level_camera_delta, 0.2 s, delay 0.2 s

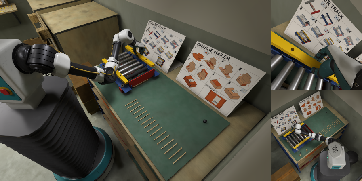R -17 626 983, 0 100 2, 82 -1 58, 22, tips 15 28 124, 24 65 126, 6 65 125, -10 42 56, -22 42 51. Base. Camera 757, -5 73 68, 100 6 0

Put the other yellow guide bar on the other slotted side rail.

R500508500500500500485t503531488i498483494m500484493r500500500l500500500 B500500500
